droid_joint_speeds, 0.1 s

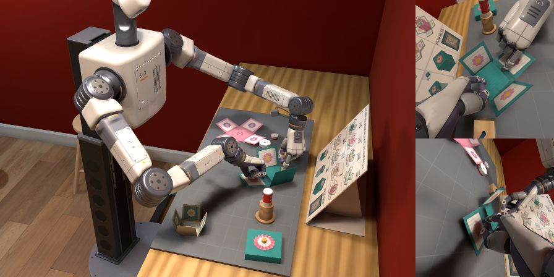R joints 53 20 -82 99 28 -54 6, 516 63 26, 38 -12 -92, 31 95 0, 0, tips 33 78 95, 31 109 122, 6 40 64, -10 38 58, -22 37 54. L joints 50 36 -49 75 73 -85 -22, 556 236 44, -40 17 -90, -54 75 38, 0, tips 33 -78 94, 32 -109 122, 5 -40 64, -10 -38 58, -22 -37 55. Torso joints 719. Base. Camera 954 -1229 1123, -37 75 -55, 90 44 1

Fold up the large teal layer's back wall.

[-0.02, 0.25, 0.04, 0.42, -0.02, -0.16, 0.07, 1.00, 0.000, 0.000, 0.000, 0.000, 0.000, 0.000, 0.000, 0.000, 0.000, 0.000, 0.000, 0.000, 0.000, 0.000, 0.000, 0.00, 0.00, 0.00, 0.00, 0.00, 0.00, -0.01, 1.00, 0.000, 0.000, 0.000, 0.000, 0.000, 0.000, 0.000, 0.000, 0.000, 0.000, 0.000, 0.000, 0.000, 0.000, 0.000, -0.001, 0.000, 0.000, 0.00]
